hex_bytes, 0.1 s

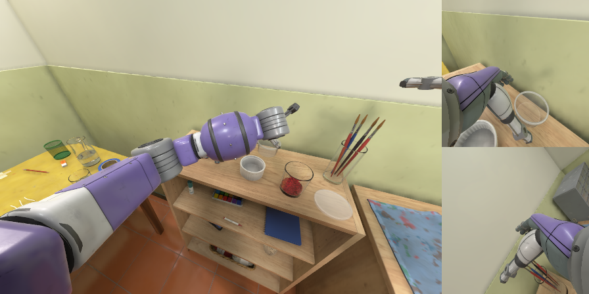R 375 64 263, -7 14 99, 100 -3 7, 96, tips 15 -12 123, 21 106 124, 4 106 125, -13 107 122. L 166 324 480, 47 81 35, 59 0 -81, 96, tips 15 22 118, 21 -115 119, 4 -116 120, -13 -116 116. Camera 1368, 0 61 79, 100 0 0

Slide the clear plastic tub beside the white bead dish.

8008008008008008000008008008008008008008008008008008008008118018B87F780180B0008007EB80880083480680082E808800828803
